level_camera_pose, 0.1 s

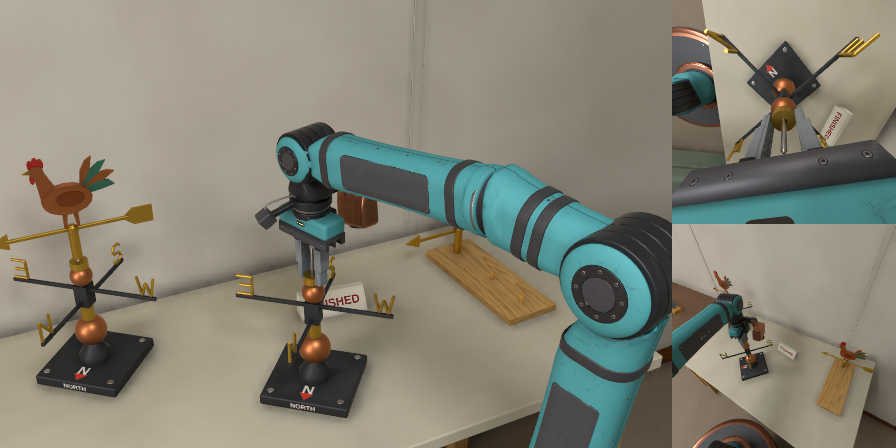R -46 756 1196, 0 100 0, -71 0 70, 30. Camera 992, 0 48 88, 100 1 0
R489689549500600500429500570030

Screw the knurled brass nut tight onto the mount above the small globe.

R488689549500600500482500598000
